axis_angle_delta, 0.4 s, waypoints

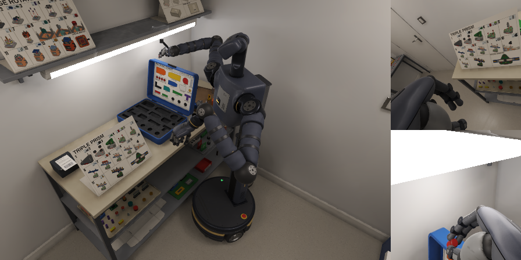R 284 -693 443, 50 -51 -69, -53 -82 22, 6, tips 15 35 124, 24 55 125, 6 57 125, -10 43 56, -22 42 51. L 436 202 387, 0 0 -100, -94 34 0, 21, tips 15 -29 125, 24 -65 125, 7 -65 125, -10 -41 66, -21 -39 60. Base. Camera 719 1030 1192, -30 -71 -64, -93 37 2

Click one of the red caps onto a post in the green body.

right position: 0.0 0.1 0.1; rotation: 0.00 0.03 1.00 0.5; gripper: 0.0; thumb: 0.1 1.4 -0.4; index: -0.2 -0.7 -0.3; middle: 0.0 -0.6 -0.3; ring: 0.0 -0.1 0.0; little: 0.1 -0.1 0.1
left position: 0.0 0.1 0.0; gripper: 2.2; thumb: 0.0 0.0 0.0; index: 0.0 0.0 0.0; middle: 0.0 0.0 0.0; little: -0.1 0.0 -0.1
base: 0.0 0.0 13.6
